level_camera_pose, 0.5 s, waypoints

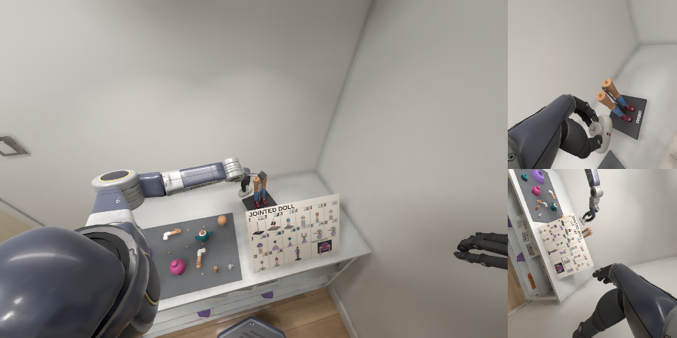R 456 355 89, 27 94 22, -62 0 78, 96, tips 15 -12 123, 21 106 124, 4 106 125, -13 107 122, -28 104 102. L -40 590 520, 0 100 0, -16 0 -99, 21, tips 15 -28 124, 24 -64 125, 6 -64 125, -10 -43 57, -22 -42 51. Base. Camera 849, 0 68 74, 100 0 0
R614589272527594522438500578096t500500500i500500500m500500500r500500500l500500500 L490647380500600500484500401021t500500500i500500500m500500500r500500500l500500500 B500500500

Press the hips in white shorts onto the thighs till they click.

L505639399501600500468501405006t501484496i499506498m500508497
